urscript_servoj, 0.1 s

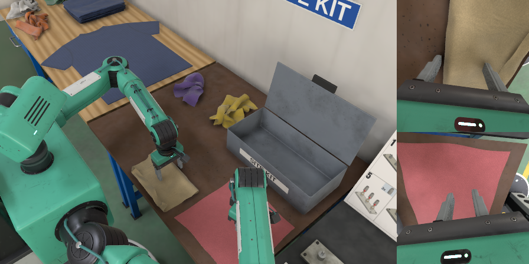R joints 118 73 -113 124 -81 90 -55, 451 -364 108, -1 -1 -100, -97 -24 1, 35. L joints 89 20 -95 117 86 -86 7, 429 -5 21, 1 0 -100, -100 1 -1, 82. Torso joints 505. Base. Camera 49 -682 1012, 43 56 -71, 78 -62 -2
servoj([2.0657, 1.2752, -1.9752, 2.1589, -1.4124, 1.5650, -0.9614]) # right
rq_move(174) # right
servoj([1.5570, 0.3440, -1.6508, 2.0481, 1.5051, -1.4976, 0.1264]) # left
rq_move(65) # left
set_torso([0.505])
set_base([0.000, 0.000, 0.0000])

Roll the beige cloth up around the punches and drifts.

servoj([1.5495, 0.3441, -1.6572, 2.0455, 1.4945, -1.4929, 0.1250]) # left
set_base([0.000, 0.000, 0.0001])
